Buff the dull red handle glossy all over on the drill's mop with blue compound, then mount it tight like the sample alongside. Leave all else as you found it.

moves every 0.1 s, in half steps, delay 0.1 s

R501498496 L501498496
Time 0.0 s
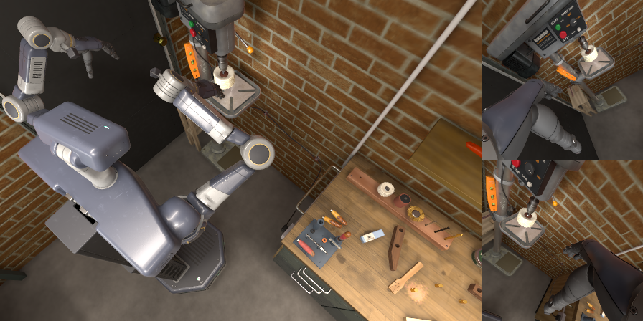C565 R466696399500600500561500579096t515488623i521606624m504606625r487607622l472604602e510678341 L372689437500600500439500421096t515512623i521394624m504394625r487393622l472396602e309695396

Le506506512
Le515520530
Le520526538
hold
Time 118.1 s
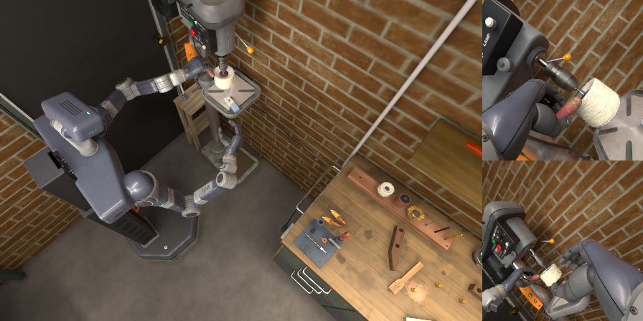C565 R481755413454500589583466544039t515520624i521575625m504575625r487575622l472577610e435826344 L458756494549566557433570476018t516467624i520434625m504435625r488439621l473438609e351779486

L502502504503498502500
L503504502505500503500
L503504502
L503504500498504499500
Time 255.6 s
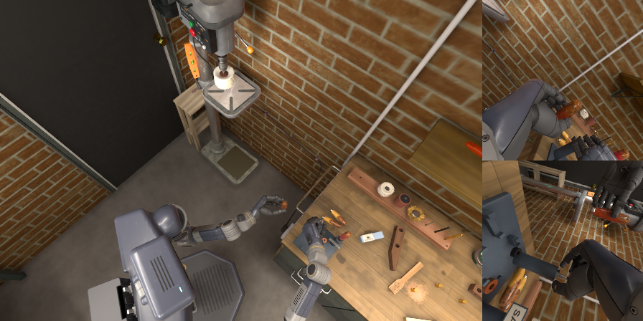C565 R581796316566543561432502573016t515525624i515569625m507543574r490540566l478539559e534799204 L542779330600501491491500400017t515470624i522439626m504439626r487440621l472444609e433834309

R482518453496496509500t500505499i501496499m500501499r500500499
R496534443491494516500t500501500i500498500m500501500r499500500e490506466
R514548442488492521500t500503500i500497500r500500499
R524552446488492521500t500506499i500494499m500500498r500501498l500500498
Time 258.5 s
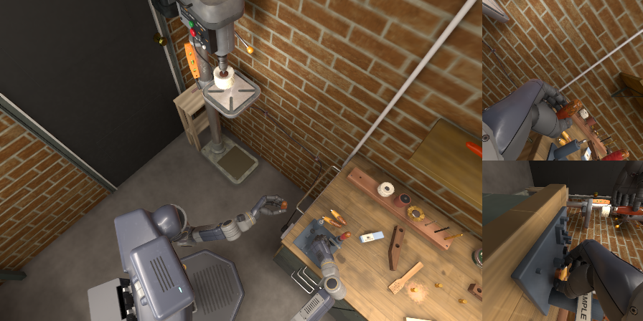C565 R590818302552561559427497568009t514529625i516563626m506544575r490540566l479539560e533801202 L542779330600501491491500400016t515470624i522439626m504439626r487440621l472444609e433834309

Rr500500497
Ri500496499m500500497r500500497l501500497
Rm500500497r500500497
Rt501505499m500500497r500500497l501501498
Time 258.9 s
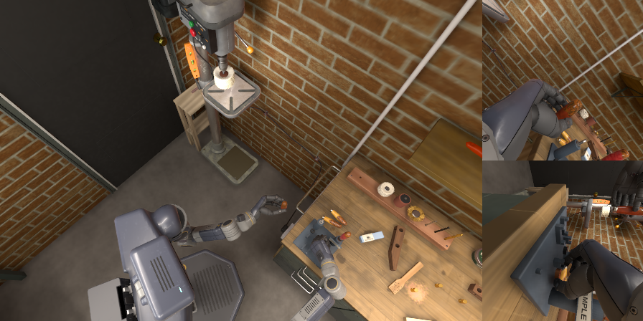C565 R590819302552561559426497568008t514530624i516562625m506544571r490540563l479539557e533801202 L542779330600501491491500400016t515470624i522439626m504439626r487440621l472444609e433834309

Rt501504500i500497500m500500497r500501498l500501498
hold
Rt502504499
hold
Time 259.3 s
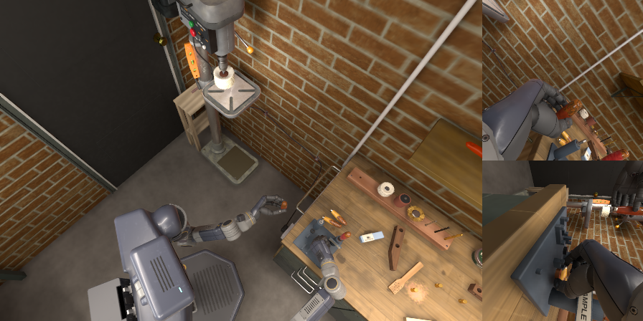C565 R590819302552561559426497568008t514530624i515562626m506544568r490541561l479540555e533801202 L542779330600500491491500400016t515470624i522439626m504439626r487440621l472444609e433834309

hold
hold
R496496499
R494488498
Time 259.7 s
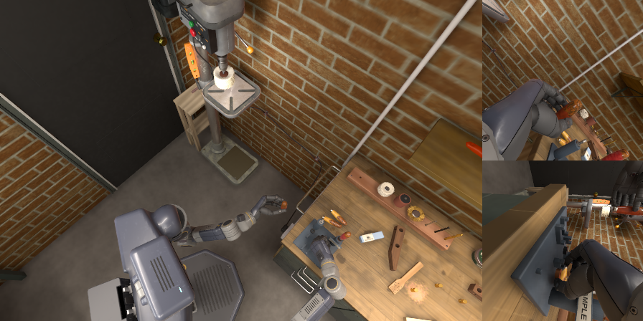C565 R590819302552561559426497568008t514530624i515562626m506544568r490541561l479540555e533801202 L542779330600501491491500400016t515470624i522439626m504439626r487440621l472444609e433834309

R485472494e505490486
R475456494
R469436503
R465422515t499504500
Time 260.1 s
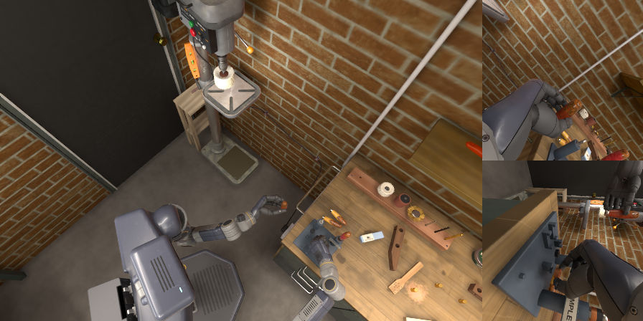C565 R586812301552562559427497568008t515530624i515563626m506544568r490541561l479540555e533800199 L542779330600501491491500400016t515470624i522439626m504439626r487440621l472444609e433834309

R468412531
R475408543e532448525
R482416546e531444532
R491430545
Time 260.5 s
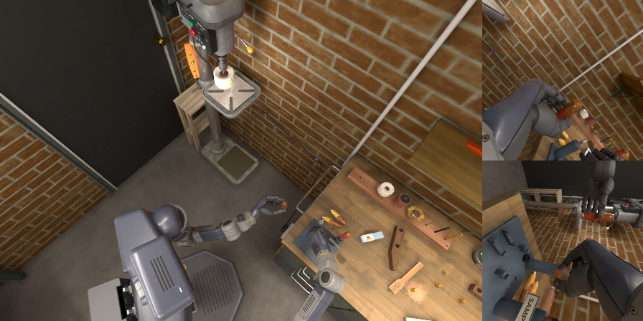C565 R581793308552562559426497568008t514530625i515563626m506544568r490541561l479540555e538792202 L542779330600501491491500400016t515470624i522439626m504439626r487440621l472444609e433834309

R502454538
R513478531
R512492521
R508496510
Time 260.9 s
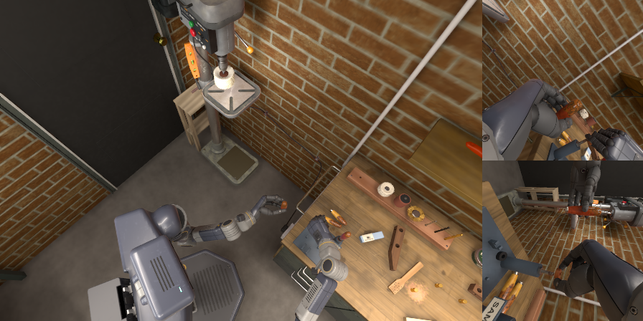C565 R582785316552562559427497568008t514530625i515563626m506544568r490541561l479540555e542784209 L542779330600501491491500400016t515470624i522439626m504439626r487440621l472444609e433834309

R502500504
hold
hold
Lt501467486i498519493
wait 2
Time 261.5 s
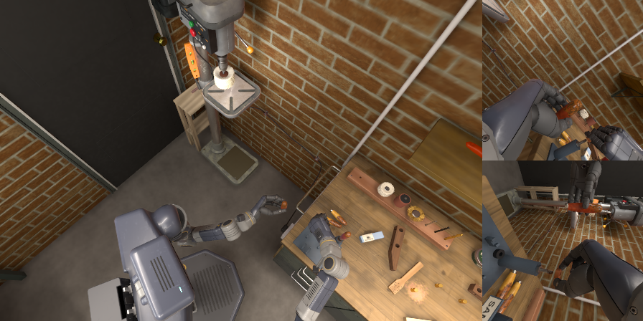C565 R583785317552562559426497568008t514530625i515563626m506544568r490541561l479540555e542783211 L542779330600501491491500400016t515470624i521439626m504439626r487440621l472444609e433834309

R497500498499500502500t499504499i501496499
R497502498497500500500
R498504499
R498504499498500499500
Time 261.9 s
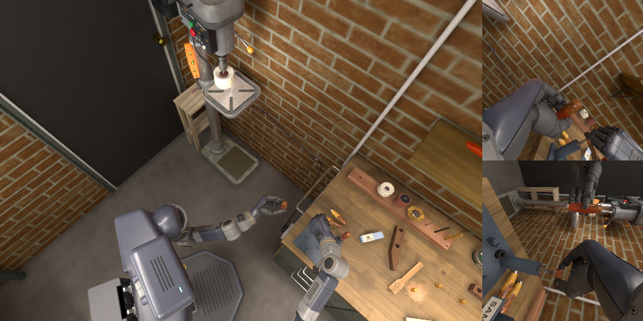C565 R582786317552562559426497568008t513530624i516563626m506544568r490541561l479540555e542783211 L542779330600501491491500400017t515470624i521438626m504439626r487440621l472444609e433834309

R498506499
R498506499
R498506499
R498504499
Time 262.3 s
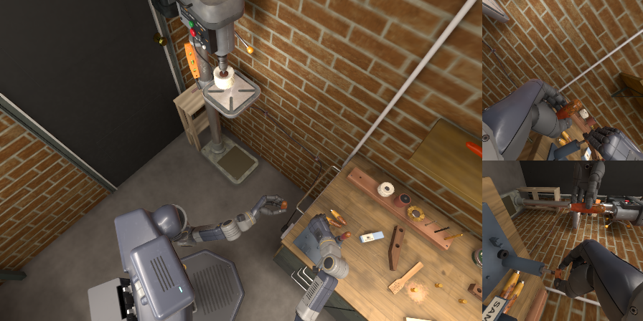C565 R583787317552563558426498568008t513530624i516563626m506544568r490541561l479540555e542784211 L542779330600501491491500400017t515470624i521438626m504439626r487440621l472444609e433834309

R497502498
hold
Rt501503499
hold
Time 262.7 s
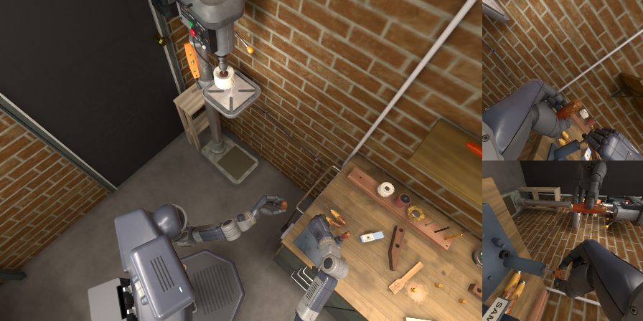C565 R582788317552563558426498568008t513530624i516563626m506544568r490541561l479540555e542784211 L542779330600501491491500400017t515470624i521438626m504439626r487440621l472444609e433834309

hold
R498502499
R498506499499500502500
R498512499
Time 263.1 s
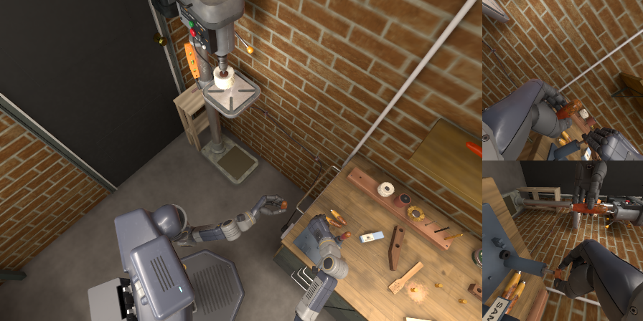C565 R583788317552563558427498568008t513530624i516562626m506544568r490541561l479540555e542784211 L542779330600501491491500400017t515470624i521438626m504439626r487440621l472444609e433834309

R497516500
R498520499502500501500
R498520499
R498514499
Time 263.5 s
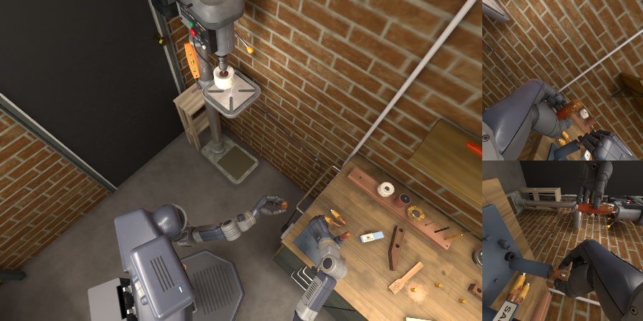C565 R583792317551563558426497568008t513530624i516562626m506544568r490541561l479540555e541786211 L542779330600501491491500400017t515470624i521438626m504439626r487440621l472444609e433834309

R498508499
hold
hold
hold
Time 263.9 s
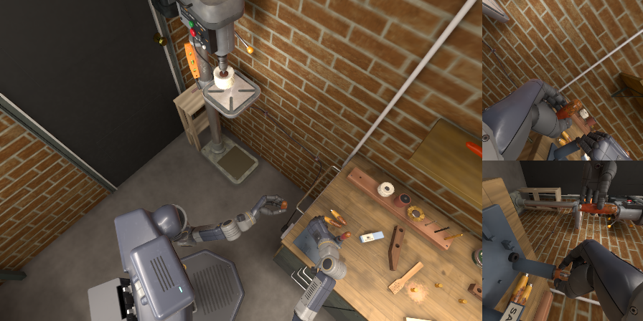C565 R583794317551563558426497568008t513530624i516562626m506544568r490541561l479540555e540788211 L542779330600500491491500400017t515470624i521438626m504439626r487440621l472444609e433834309

Rt501502499i500498499
Rt500499500i500499500
Rt500498500i500502500
Rt500497500i500503500
Rt500496500i500504500
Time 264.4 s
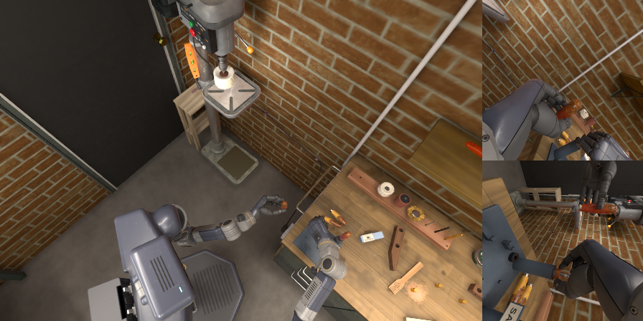C565 R583794317551563558426497568010t514528624i516563626m506544568r490541561l479540555e540788211 L542779330600501491491500400017t515470624i521438626m504439626r487440621l472444609e433834309

Ri499505500m500500502r500500501l500500501
Rt501498500m500499503r500500502l500499502
R497500500m500499504r500499503l500498503
Rm500499503r500499503
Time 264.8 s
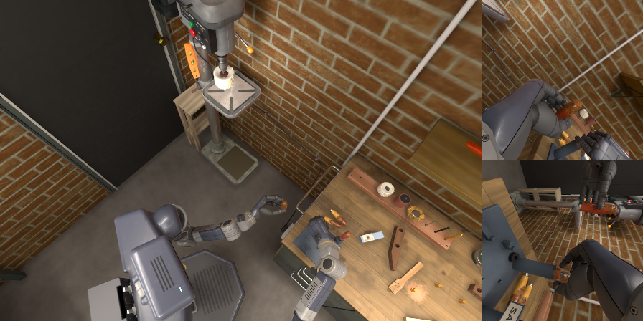C565 R583794317551563558427497568016t514525624i515568626m506544570r490541562l478540556e540788211 L542779330600501491491500400017t515470624i521438626m504439626r487440621l472444609e433834309

Rt501500500m500500502r500500502l500500502
R498498499m500501502r500500502
Rl501500501
R495498497 Lt501467486i499520492
R491496491
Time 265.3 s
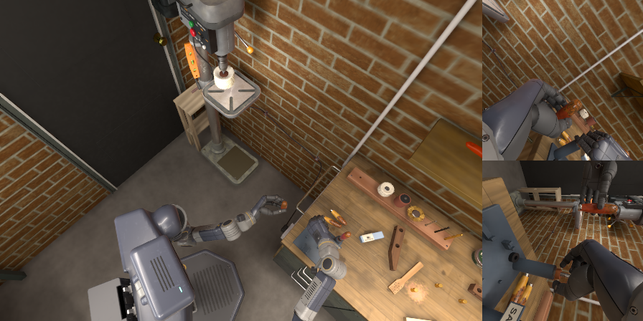C565 R583794317551563558427497568016t515525624i515569626m506544574r490540565l478539559e540788211 L542779330600501491491500400017t515470624i521438626m504439626r487440621l472444609e433834309

R484498484499500502500e499500480
R474500474
R468514465498498503500
R468538463494496505500
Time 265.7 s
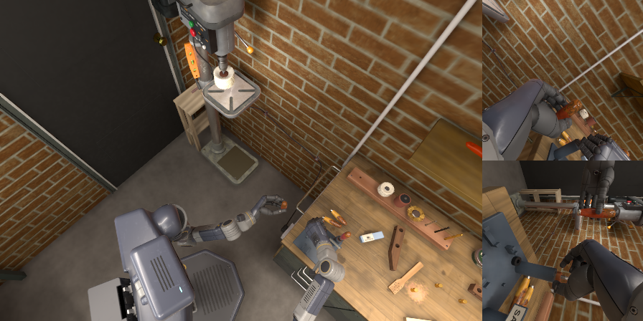C565 R580794314551564558427496568017t515525624i515569626m506544574r490540566l479539559e540789207 L542779330600501491491500400016t515470624i522439626m504439626r487440621l472444609e433834309

R475556470493494507500
R482560480491492509500
R489548488493494507500
R495526494
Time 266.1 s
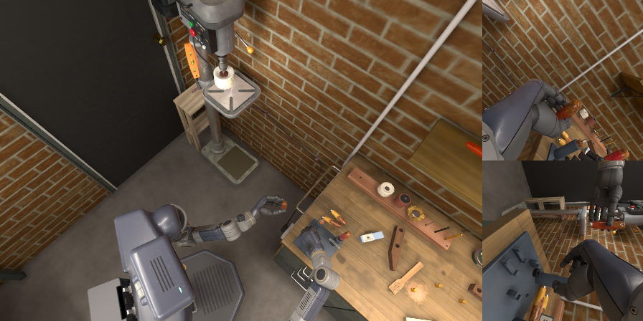C565 R574805307545569557424496565017t515525624i515569626m506544574r490540566l479539559e537795202 L542779330600501491491500400016t515470624i522439626m504439626r487440621l472444609e433834309

R495510497497498500500
hold
hold
hold
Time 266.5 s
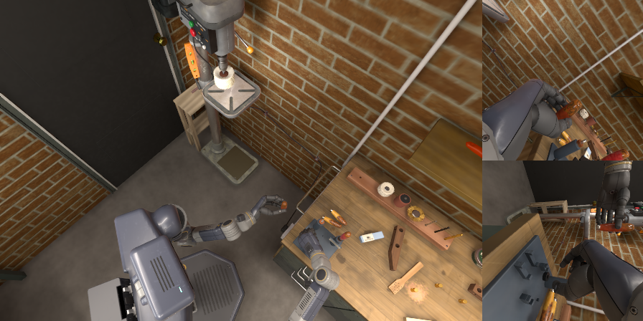C565 R574809306543571556423497564017t515525624i515569626m506544574r490540566l479539559e536796202 L542779330600501491491500400016t515470624i522439626m504439626r487440621l472444609e433834309

R502506504
R506514509
R510524514
R513530519e503498517
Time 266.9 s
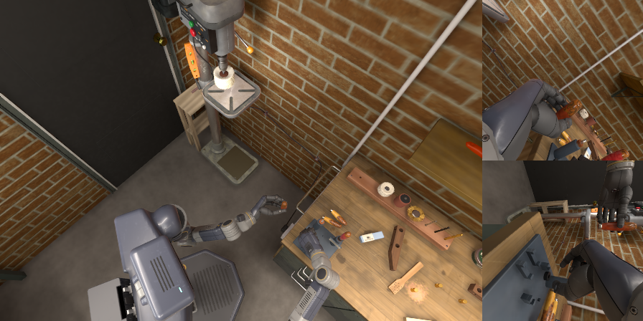C565 R575810307543571556423497564017t515525624i515569626m506544574r490540566l479539559e536797203 L542779330600501491491500400016t515470624i522439626m504439626r487440621l472444609e433834309

R515530520
R512526518
R506518512
R504512505
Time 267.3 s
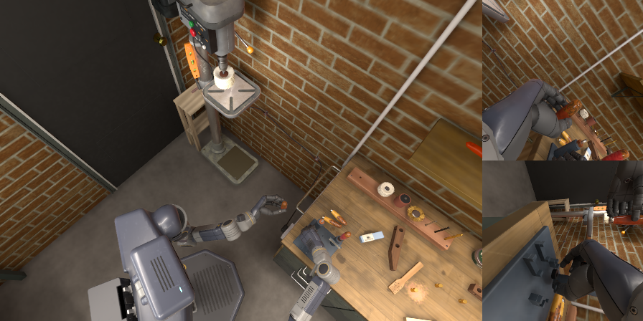C565 R578817311543571556423497563017t515525624i515569626m506544574r490540566l479539559e536797207 L542779330600501491491500400016t515470624i522439626m504439626r487440621l472444609e433834309

R502504501
hold
hold
Rt501503501i500495500
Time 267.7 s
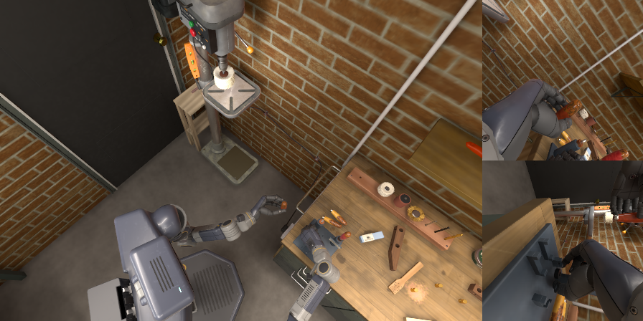C565 R578818312543571556423497564016t514525624i515569626m506544574r490540566l479539559e536797208 L541779330600500491491500400016t515470624i522439626m504439626r487440621l472444609e433834309

Ri500494500
Rt501504500i500494499
R499504502t501506500i500493500
hold
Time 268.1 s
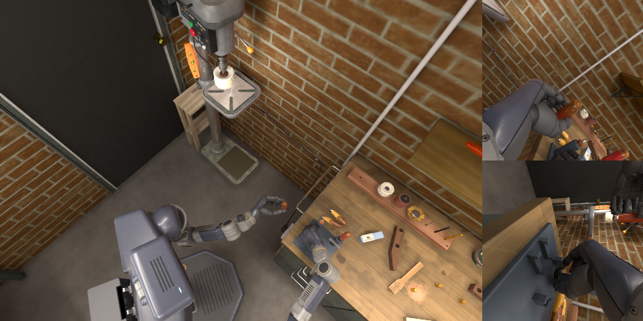C565 R579818312543571556423497564011t514527625i515563625m506544574r490540566l479539559e536797208 L542779330600501491491500400016t515470624i522439626m504439626r487440621l472444609e433834309

Rt502506500i501495500
Rt502505498i501496498m500500499
Rt502505498m500500498r500501498l500501498
Rm500500497
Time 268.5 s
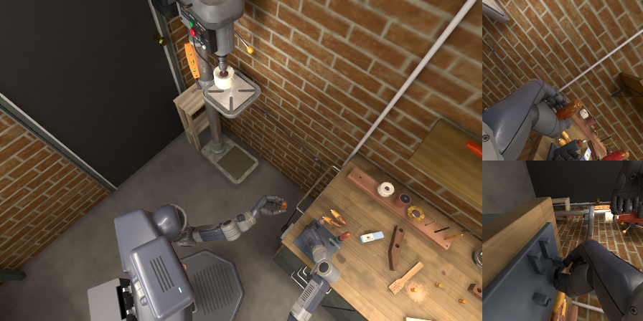C565 R579818312543571556423497564009t513529625i516561626m506544573r490540565l479539559e536797208 L542779330600500491491500400016t515470624i522439626m504439626r487440621l472444609e433834309

Rm500500497r500500497
hold
hold
Rm500500499r499501499l500500499
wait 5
R497498498
R493490495
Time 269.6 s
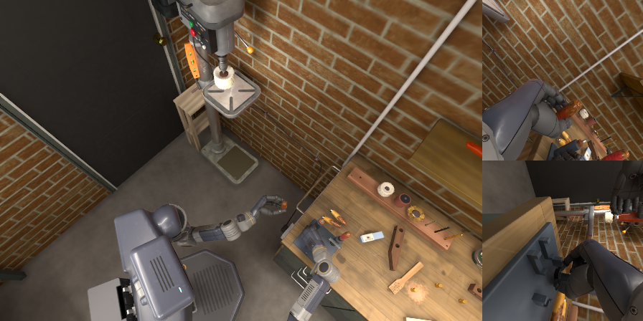C565 R579818313543571556423497564009t513529624i516561625m506544570r490541562l478540556e536797208 L542779330600500491491500400016t515470624i522439626m504439626r487440621l472444609e433834309

R490472490
R487452484
R488428486
R493414493e520458497
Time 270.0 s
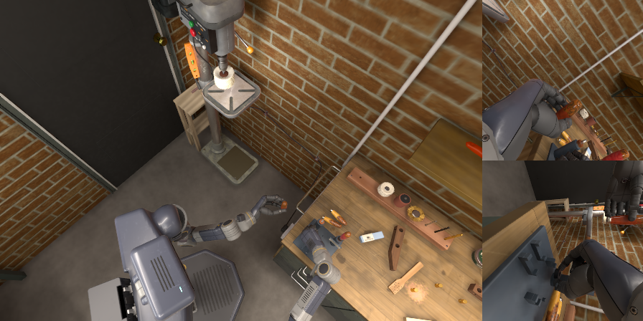C565 R577813311543571556423497564008t514529624i516561625m506544570r490541562l478540556e537796206 L542779330600501491491500400016t515470624i522439626m504439626r487440621l472444609e433834309

R502402504e526442508
R511402512e527436521
R514416522 Lt502467486i498520492
R518438527
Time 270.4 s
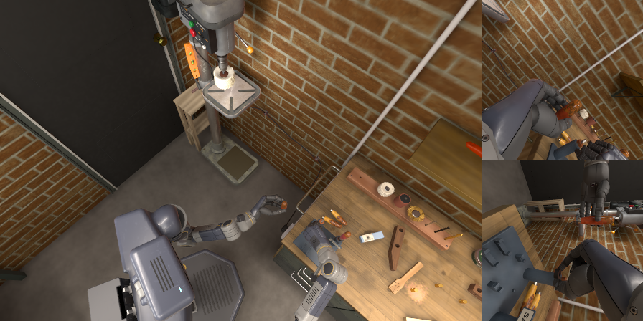C565 R578793311543571556423497564008t514529624i516561625m506544570r490541562l478540556e542785208 L542779330600501491491500400016t515470624i522439626m504439626r487440621l472444609e433834309

R519466525
R517488521
R510498514
R504498505
